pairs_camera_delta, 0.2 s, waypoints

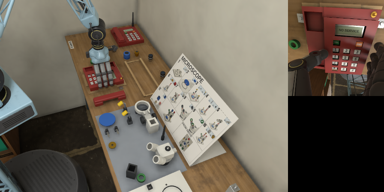R -243 -140 1323, -9 61 79, 38 75 -53, 112, tips 0 -33 173, 30 103 171, 0 103 172, -30 102 173. Base. Camera 933, 5 -69 -72

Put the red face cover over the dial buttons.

position x=+12 y=+12 z=-19 rotation rx=-4.7 ry=+1.4 rz=-1.3 grip=-7 thumb thumb_x=+0 thumb_y=+6 thumb_z=-2 index index_x=+0 index_y=+0 index_z=+0 middle middle_x=+0 middle_y=+1 middle_z=+0 ring ring_x=+0 ring_y=+1 ring_z=-1 | base forward=+0 left=+0 turn_left=+0.0
